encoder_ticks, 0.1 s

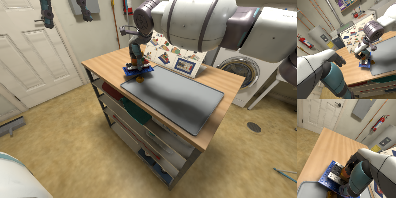R joints 136 -2 -90 79 79 -60 35, 736 372 81, -1 -1 -100, 63 78 -1, 59, tips 22 18 153, 30 97 154, 6 97 154. L joints 46 90 35 118 93 -96 28, 537 496 299, 0 0 -100, -100 0 0, 119, tips 21 14 152, 30 -130 154, 6 -130 154. Torso joints 270. Camera 254 40 363, 64 35 -69, 48 -88 0
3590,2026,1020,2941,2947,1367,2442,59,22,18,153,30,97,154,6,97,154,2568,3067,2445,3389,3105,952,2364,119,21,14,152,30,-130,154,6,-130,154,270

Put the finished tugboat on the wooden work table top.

3563,1989,1049,2863,3005,1387,2271,44,22,29,152,30,89,153,6,93,153,2568,3065,2444,3389,3104,952,2364,119,21,14,152,30,-130,154,6,-130,154,270
